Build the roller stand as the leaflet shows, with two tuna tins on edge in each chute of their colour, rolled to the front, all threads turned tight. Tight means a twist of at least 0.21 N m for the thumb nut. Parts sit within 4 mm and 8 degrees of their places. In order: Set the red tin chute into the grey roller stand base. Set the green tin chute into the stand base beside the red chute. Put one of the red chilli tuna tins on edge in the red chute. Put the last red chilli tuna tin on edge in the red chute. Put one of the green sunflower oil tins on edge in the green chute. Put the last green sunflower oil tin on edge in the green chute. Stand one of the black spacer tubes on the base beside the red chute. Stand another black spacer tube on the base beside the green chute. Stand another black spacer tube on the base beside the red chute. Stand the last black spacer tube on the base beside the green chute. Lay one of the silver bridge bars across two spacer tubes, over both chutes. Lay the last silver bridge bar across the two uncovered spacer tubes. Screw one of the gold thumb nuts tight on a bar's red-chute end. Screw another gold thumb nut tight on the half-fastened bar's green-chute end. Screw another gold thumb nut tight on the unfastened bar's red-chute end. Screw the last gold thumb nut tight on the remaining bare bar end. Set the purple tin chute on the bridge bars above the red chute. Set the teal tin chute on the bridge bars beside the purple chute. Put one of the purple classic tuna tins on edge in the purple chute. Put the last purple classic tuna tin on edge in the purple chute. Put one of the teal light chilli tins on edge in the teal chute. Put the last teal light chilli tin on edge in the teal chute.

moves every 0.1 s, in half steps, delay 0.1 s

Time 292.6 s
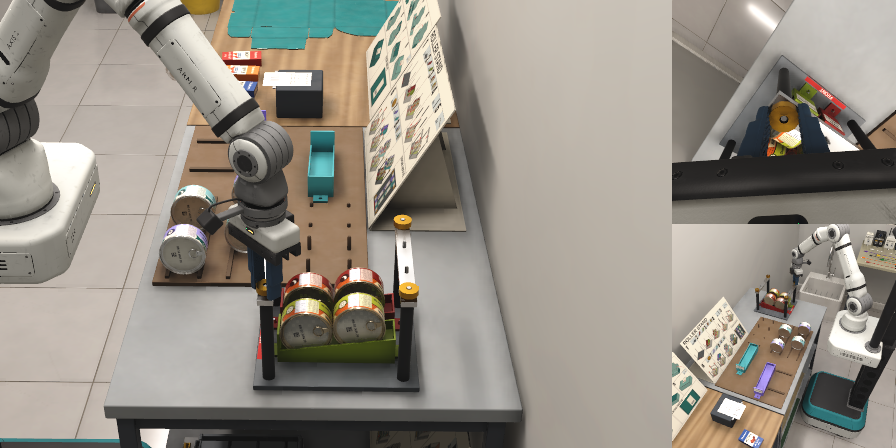C532 R468716544500600500450500587027e406598580

R500500500500608500500
R500500500500606500500
R500500500500606500500
R500500500500606500500
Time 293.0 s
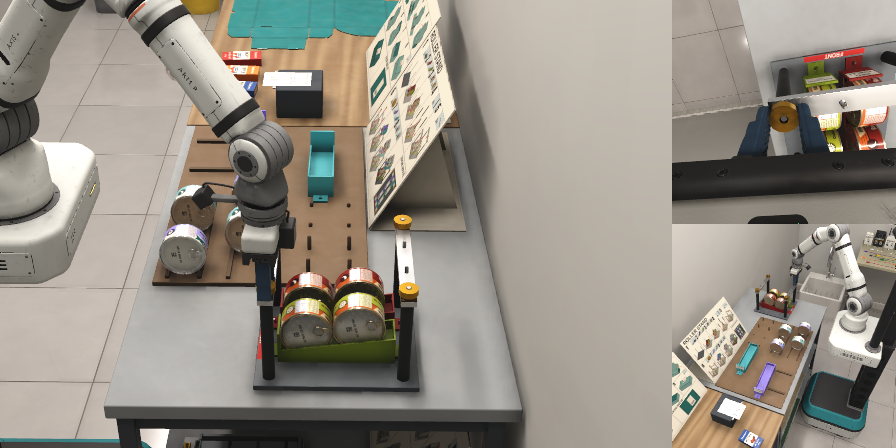C532 R468716543500600500528500596027e407599580

R500500500500606500500
R498500500500608500500
R498500500500608500500
R500500500500606500500
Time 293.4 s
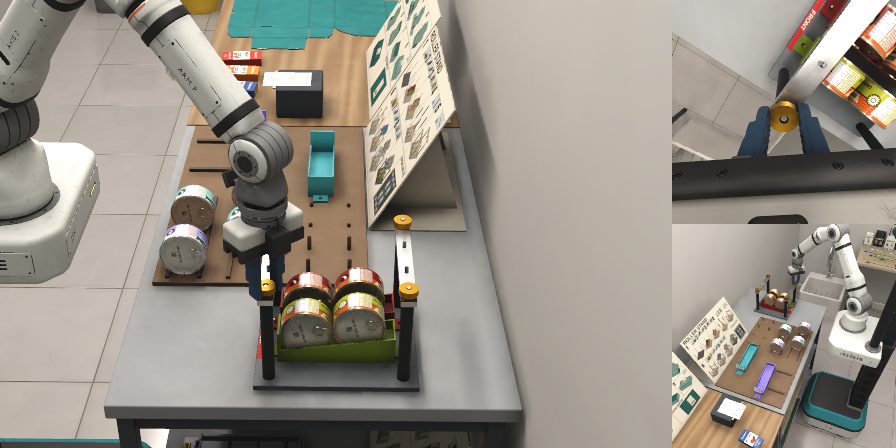C532 R468716543500600500589500547027e406598580

R500500500500606502500
R500500500500606502500
R500500500500606500500
R500500500500606500500
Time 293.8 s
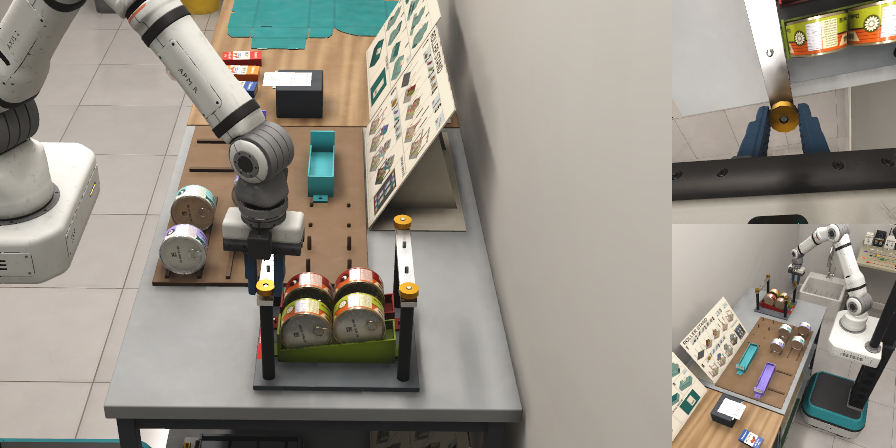C532 R468716543499600501595501469027e407599579

R500500500500608500500
R500500500500608500500
R500500500500606500500
R500500500500606500500
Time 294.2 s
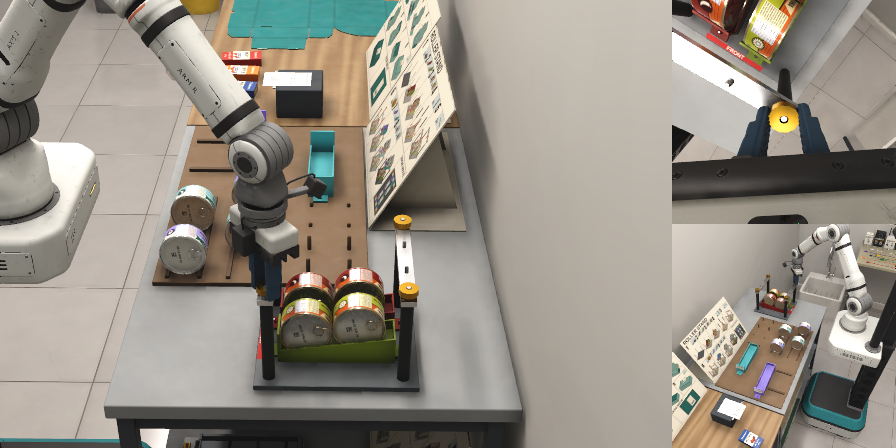C532 R467716544500600501544501410027e407599579

R500500500500606502500
R500500500500598502513
R500500500500556500500
R500500500500506500500
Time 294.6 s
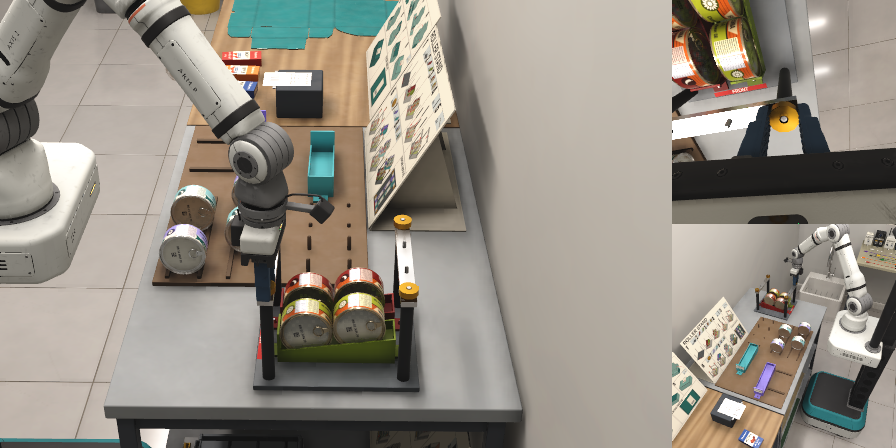C532 R468716544500600501482501402034e407599579

R500500500500452500500
R500498500500412500500
R500498500500396500500
R500500500500394500500
